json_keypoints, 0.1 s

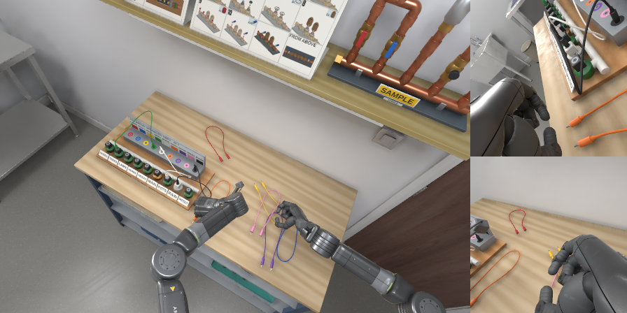R 578 41 1082, 6 68 -73, 100 -9 0, 7, tips 17 31 106, 18 64 108, 6 43 75, -10 40 66, -22 39 60. L 585 315 963, -9 12 -99, -23 -97 -10, 3, tips 18 -33 105, 18 -60 106, 6 -43 73, -10 -40 66, -21 -39 59. Base. Camera 159 230 2035, 56 0 -83, 16 -98 10
{"right": {"points": [571.1, -41.0, 1169.6, 564.8, 41.8, 1081.8, 592.1, 39.2, 1081.8], "thumb": [17.5, 31.0, 106.3], "index": [17.7, 63.6, 107.8], "middle": [6.4, 43.1, 74.5], "ring": [-9.6, 40.1, 66.2], "little": [-21.5, 38.7, 59.8]}, "left": {"points": [595.6, 301.0, 1082.1, 582.6, 304.0, 962.3, 588.0, 326.4, 964.5], "thumb": [17.7, -33.4, 104.8], "index": [18.4, -59.5, 106.2], "middle": [5.9, -43.5, 73.3], "ring": [-9.8, -40.2, 65.7], "little": [-21.2, -38.9, 59.4]}, "base": [0.0, 0.0, 0.000]}

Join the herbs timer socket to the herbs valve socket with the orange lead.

{"right": {"points": [570.8, -41.1, 1169.8, 564.5, 41.8, 1082.2, 591.8, 39.3, 1082.1], "thumb": [17.5, 30.6, 106.6], "index": [17.9, 63.7, 107.2], "middle": [6.4, 43.6, 74.3], "ring": [-9.7, 40.2, 66.6], "little": [-20.9, 38.9, 59.7]}, "left": {"points": [600.8, 302.7, 1039.4, 581.6, 301.0, 920.1, 587.6, 327.7, 922.0], "thumb": [17.4, -29.9, 105.7], "index": [17.7, -63.5, 108.1], "middle": [5.4, -43.5, 74.0], "ring": [-9.9, -40.4, 66.8], "little": [-20.9, -39.0, 60.2]}, "base": [0.0, 0.1, 0.000]}
